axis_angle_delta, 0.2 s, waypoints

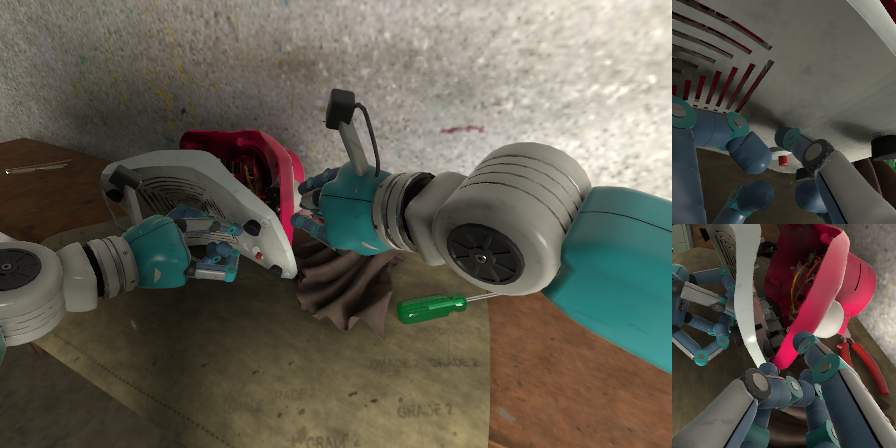R 428 207 156, 35 87 -34, 70 -49 -52, 0, tips 0 18 108, 18 0 130, 0 27 132, -16 0 131. L 427 323 89, 95 -27 -18, 7 -37 93, 6, tips 0 1 124, 19 0 91, 0 -19 91, -19 0 91. Head 26 31. Camera 157 40 328, 77 37 -52, 44 -90 0

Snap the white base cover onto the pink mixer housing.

right position: -3.4 0.1 -1.0; rotation: -0.37 -0.87 0.32 6.3; thumb: 0.0 0.1 -0.1; index: 0.0 0.0 0.0; middle: 0.0 -0.3 0.0; ring: -0.3 0.0 0.0
left position: 0.0 0.0 0.0; gripper: 0.8; thumb: 0.0 0.2 0.0; index: 0.0 0.0 0.0; middle: 0.0 0.0 0.1; ring: 0.0 0.0 0.0
